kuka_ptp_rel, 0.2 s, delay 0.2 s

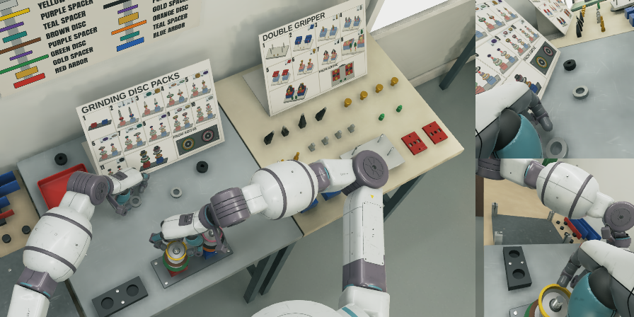R joints 125 41 -71 128 85 -71 43, 559 53 140, -13 12 -98, 65 76 0, 32, tips 23 23 138, 24 94 140, 9 56 78. L joints 127 42 -90 91 108 -56 -13, 799 68 19, -15 -8 -98, -50 87 0, 28, tips 24 -25 136, 24 -92 138, 9 -54 92. Torso joints 280. Base. Camera 86 334 1676, 36 -33 -87, -50 -86 11

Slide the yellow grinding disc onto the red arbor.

R: PTP_REL {A1 -0.02, A2 0.00, A3 -0.02, A4 -0.05, A5 0.00, A6 0.02, A7 -0.05}
R: GRIP(16.9)
L: PTP_REL {A1 -0.40, A2 -0.02, A3 -0.01, A4 -0.06, A5 -0.21, A6 0.24, A7 -0.14}
L: GRIP(27.1)
L: SET_thumb({thumb_x -0.9, thumb_y 3.9, thumb_z -0.7})
L: SET_index({index_x -0.6, index_y -3.4, index_z -0.2})
L: SET_middle({middle_x 0.0, middle_y -1.0, middle_z 4.3})
